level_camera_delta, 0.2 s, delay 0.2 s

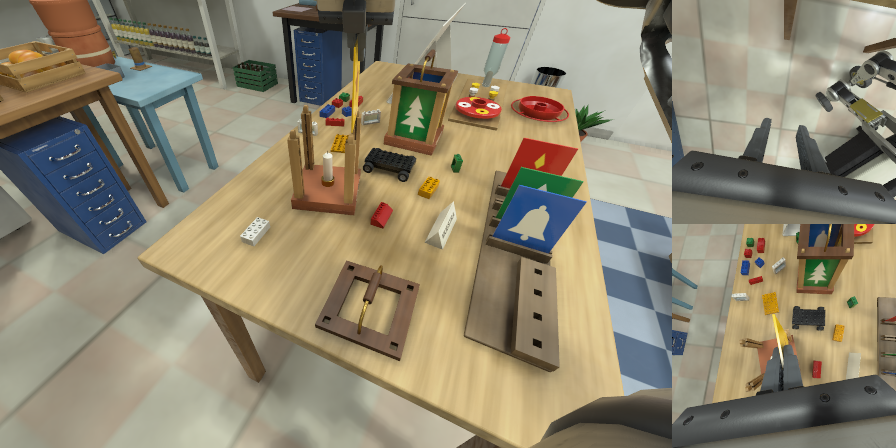R 38 159 591, 8 87 50, 99 0 -15, 2. L -443 261 108, 0 100 1, 86 0 -51, 36. Base. Head -20 45. Camera 1264, 0 71 71, 100 0 0

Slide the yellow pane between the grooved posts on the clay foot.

R500522500500500501498 L500500500 B500500500
